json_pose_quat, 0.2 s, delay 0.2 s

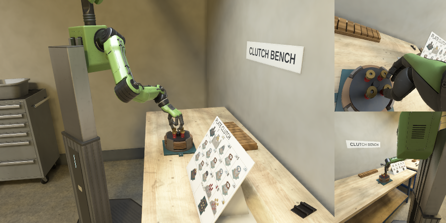R 253 -421 134, 1 0 -100, 21 -98 0, 27, tips 15 26 124, 23 67 126, 6 68 125, -10 40 65. Base. Camera -658 -1280 646, 67 67 -32, 70 -71 -5
{"arm": {"position": [0.253, -0.421, 0.134], "rotation": [0.000, 0.995, 0.103, 0.006], "gripper": 0.027, "thumb": [0.015, 0.026, 0.124], "index": [0.023, 0.067, 0.126], "middle": [0.006, 0.068, 0.125], "ring": [-0.010, 0.040, 0.065]}, "base": [0.000, 0.000, 0.000]}

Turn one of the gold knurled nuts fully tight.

{"arm": {"position": [0.246, -0.418, 0.133], "rotation": [-0.004, 0.993, 0.121, 0.005], "index": [0.023, 0.068, 0.126], "ring": [-0.010, 0.040, 0.066]}}
